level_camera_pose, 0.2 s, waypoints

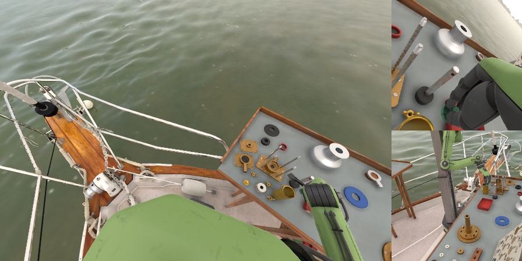R 488 632 96, 11 99 -9, 89 -6 44, 4, tips 15 35 124, 24 54 125, 6 55 125, -10 41 57. Base. Camera 772, 0 83 55, 100 0 0
R622658274511599491589494544004t500500500i500500500m500500500r500500500 B500500500

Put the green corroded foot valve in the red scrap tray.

R643664264514598488598488516000t501507498i499496499m500496498
